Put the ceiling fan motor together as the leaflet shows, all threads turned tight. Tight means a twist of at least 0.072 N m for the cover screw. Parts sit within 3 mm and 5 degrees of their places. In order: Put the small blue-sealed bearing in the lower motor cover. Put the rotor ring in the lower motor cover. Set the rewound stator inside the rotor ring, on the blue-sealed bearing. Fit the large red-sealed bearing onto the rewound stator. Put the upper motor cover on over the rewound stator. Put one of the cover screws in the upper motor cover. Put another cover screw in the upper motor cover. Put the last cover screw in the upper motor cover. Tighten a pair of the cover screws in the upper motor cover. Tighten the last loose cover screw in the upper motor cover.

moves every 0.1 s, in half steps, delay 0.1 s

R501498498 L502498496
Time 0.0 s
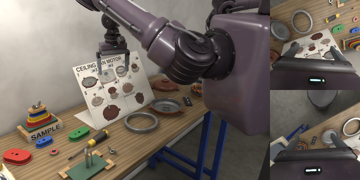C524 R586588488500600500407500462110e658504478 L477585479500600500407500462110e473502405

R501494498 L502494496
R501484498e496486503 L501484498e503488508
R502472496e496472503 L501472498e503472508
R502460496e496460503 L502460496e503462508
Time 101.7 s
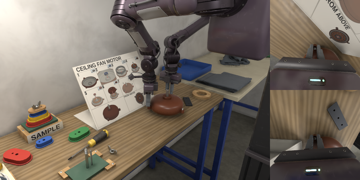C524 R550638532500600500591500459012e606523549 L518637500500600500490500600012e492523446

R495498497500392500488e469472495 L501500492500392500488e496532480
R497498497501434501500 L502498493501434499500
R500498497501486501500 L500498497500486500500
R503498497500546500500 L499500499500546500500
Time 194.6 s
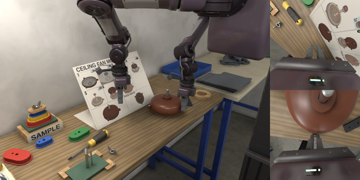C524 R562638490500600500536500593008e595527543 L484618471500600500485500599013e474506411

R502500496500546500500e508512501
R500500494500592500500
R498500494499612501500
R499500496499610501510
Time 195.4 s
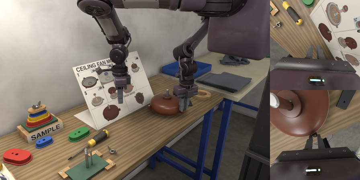C524 R561638489500600500593500536018e601535542 L484618471500600500485500599013e474506411

R504498502500450500500e483478502
R504498502500408500500
R505498503500388500500
R505500503500392500487
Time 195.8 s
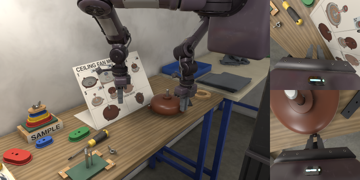C524 R561638489500600500567500574013e596529543 L484618471500600500485500599013e474506411

R504500502499434501500
R503500500499486501500
R502500496500546500500e510512502
R500500494500592500500
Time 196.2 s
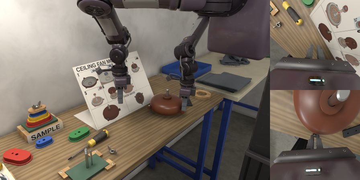C524 R562638490500600500539500592008e596528543 L485618471500600500485500599013e474506411

R498500494500612500500
R499500496500608500510e524532497
R500500497500568500505
R501498499
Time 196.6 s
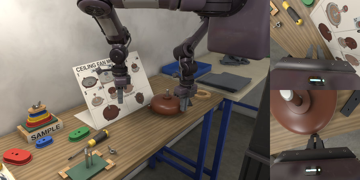C524 R561638489500600500592500539008e600534542 L485618471500600500485500599013e474506411

hold
R503498500500490500500
R504500502500452500500
R506500500500408500500
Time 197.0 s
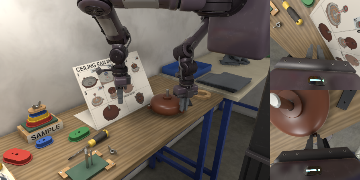C524 R561638489500600500590500543013e600533543 L484618471500600500485500599013e474506411

R505498503500388500500e470462502
R505498503499392501487
R504498502499434501500
R503498500500478500500
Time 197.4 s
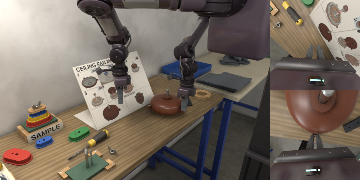C524 R562638490500600500536500593008e595527543 L484618471500600500485500599013e474506411

hold
hold
R500500497500550500500
R499500496500598500500
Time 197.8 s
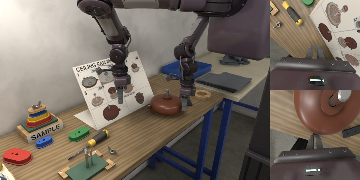C524 R562638490500600500537500593008e596528543 L484618471500600500485500599013e474506411

R499500496500616500500e527532500
R497500497500608500510
R499498499500566500505
R501498499500522500500
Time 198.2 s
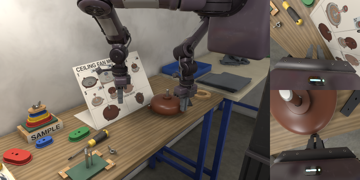C524 R561638489500600500592500539008e600534542 L484618471500600500485500599013e474506411

hold
R503498500501490501500
R504500502501450501500
R507500502500408500500
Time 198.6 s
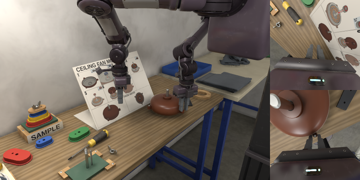C524 R561638489500600500590500543018e600533543 L484618471500600500485500599013e474506411

R505498503500388500500e470462502
R504498502500392500487
R504498502500434500500
R503498500500486500500
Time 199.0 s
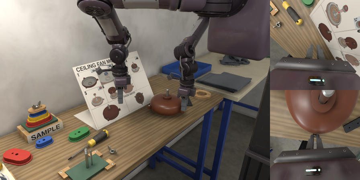C524 R562638490500600500541500591008e595528543 L485618471500600500485500599013e474506411

R502498496499546501500
R500500494499594501500
R499498496500614500500e526532499
R499498496500608500510
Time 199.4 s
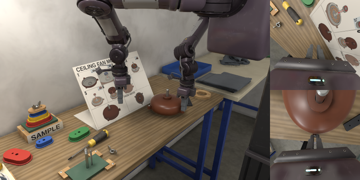C524 R562638489500600500564500577008e598530543 L484618471500600500485500599013e474506410

R500498497500566500505
hold
hold
R503498500500492500500
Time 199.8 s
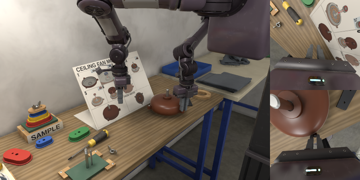C524 R561638489500600500593500536013e601535542 L484618471500600500485500599013e474506411

R504500502500452500500
R504500502500408500500
R505498503500388500500e470460502
R505498503500392500487
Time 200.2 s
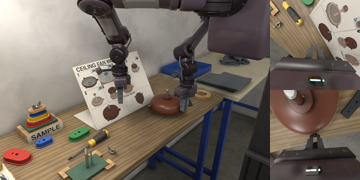C524 R562638489500600500567500574013e597529543 L485618471500600500485500599013e474506411

R504500502500432500500
R503500500500484500500
R503500497500546500500
R502498496499594501500
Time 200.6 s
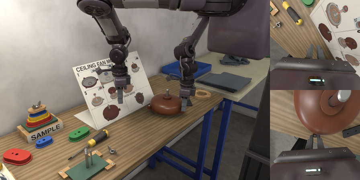C524 R562638490500600500539500592009e596528543 L484618471500600500485500599013e474506411

R500500494499612501500e527534500
R499500496500608500505
R500498497500568500500
hold
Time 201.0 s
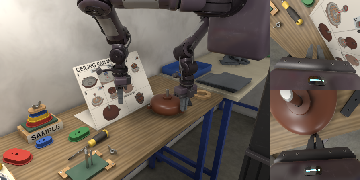C524 R561638489500600500592500539008e601535543 L485618471500600500485500599013e474506410

hold
R501500499500490500500
R504500502500450500500
R505498503500408500500
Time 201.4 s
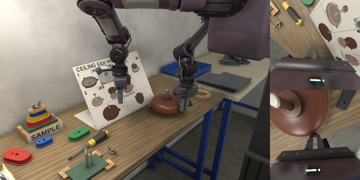C524 R561638489500600500590500543013e600534543 L485618471500600500485500599013e474506411

R505498503500388500500e470460502
R505498503500392500487
R504498502500434500500
R501500499500486500500
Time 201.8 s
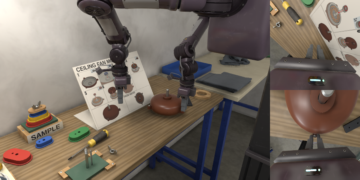C524 R562638490500600500536500593013e594527543 L484618471500600500485500599013e474506411

R503500497500546500500
R500500494499592501500
R499500496499612501500e528534499
R499500496500608500505
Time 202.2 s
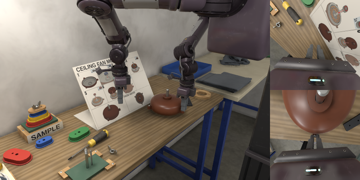C524 R561638489500600500571500570008e599532543 L484618471500600500485500599013e474506410

R500500497500568500500
hold
hold
hold
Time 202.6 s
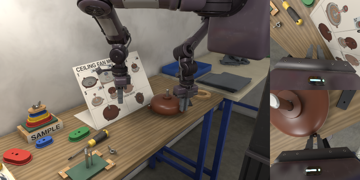C524 R561638489500600500593500536013e601535542 L484618471500600500485500599013e474506411

hold
hold
R503498500500452500500
R505498503500404500500
R505498503500386500500e470460502
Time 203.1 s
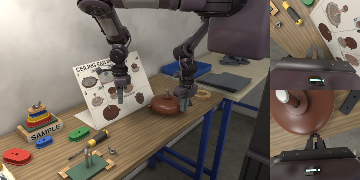C524 R561638489500600500575500566013e599532543 L485618471500600500485500599013e474506411

R505498503500392500487
R504500502500432500500
R504500499500484500500
R503500497500546500500
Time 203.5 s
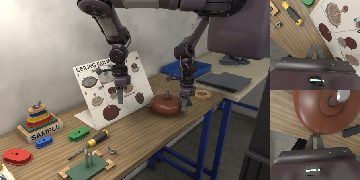C524 R562638490500600500534500594013e595527543 L484618471500600500485500599013e474506411

R502498496499594501500
R499500496499614501500e527532500
R499500496500608500505
R500498497500566500500
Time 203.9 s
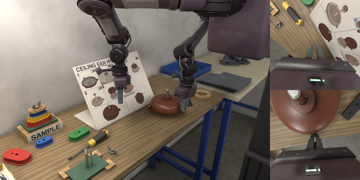C524 R561638489500600500589500545008e600534543 L485618471500600500485500599013e474506411

hold
hold
R503498497500490500500
R504500502500452500500
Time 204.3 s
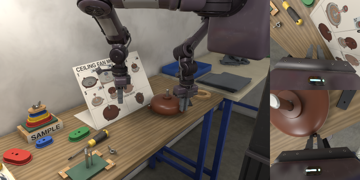C524 R561638489500600500592500538013e601535543 L484618471500600500485500599013e474506411

R505500503500408500500
R505498503500388500500
R504498502500392500487e470464500
R504500502500434500500
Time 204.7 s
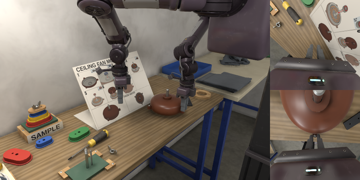C524 R562638490500600500542500591013e595528543 L484618471500600500485500599013e474506411

R503500500500486500500
R503498497500546500500
R502498496500592500500e523526501
R499498496499612501500
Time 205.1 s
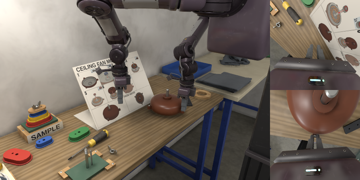C524 R562638489500600500563500577008e597530543 L484618471500600500485500599013e474506411

R499498496499608501505
R500498497500568500500
hold
hold
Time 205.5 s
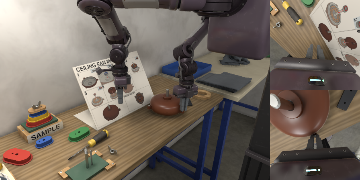C524 R561638489500600500593500536010e601535542 L484618471500600500485500599013e474506411

R501498499500490500500
R504498502500450500500
R505500503500408500500e474468504
R505500503500388500500
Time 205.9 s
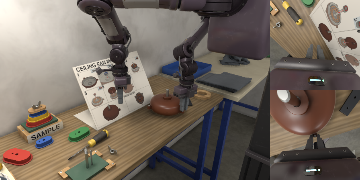C524 R562638489500600500575500567013e598532543 L485618471500600500485500599013e474506411

R505498503500392500487
R504498502500434500500
R503500500499486501500
R502500496499546501500
